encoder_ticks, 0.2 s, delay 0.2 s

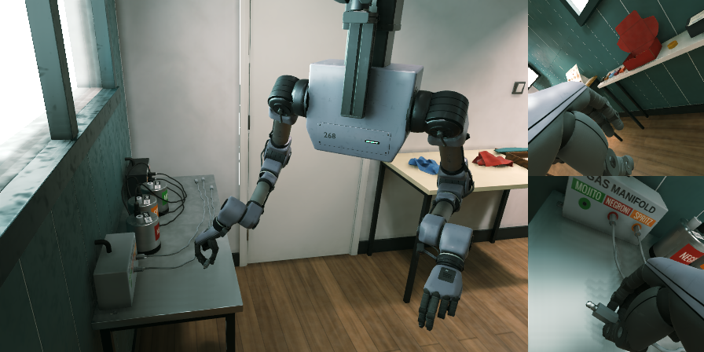R joints -41 19 109 -19 -64 98, 188 -434 70, 3 11 -99, 25 -96 -10, 10, tips 15 33 124, 22 61 125, 5 56 125, -12 43 56, -28 40 50. L joints -46 11 134 5 -32 0, 290 283 201, 32 -1 -95, -94 14 -32, 34, tips 15 -23 124, 23 -72 125, 5 -72 125, -11 -40 66, -27 -38 60. Torso joints 610. Base. Camera 1137 242 878, -83 -41 -38, -45 89 3
1582,2260,3290,1830,1320,3161,10,15,33,124,22,61,125,5,56,125,-12,43,56,-28,40,50,1525,2173,3569,2110,1688,2047,34,15,-23,124,23,-72,125,5,-72,125,-11,-40,66,-27,-38,60,610,0,0,2048

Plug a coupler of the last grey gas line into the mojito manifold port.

1693,2275,3259,1911,1165,3269,0,19,62,112,21,45,119,5,43,118,-12,42,56,-27,40,51,1525,2173,3569,2110,1688,2047,34,15,-23,124,22,-72,125,5,-72,125,-11,-40,66,-27,-38,60,610,0,0,2048
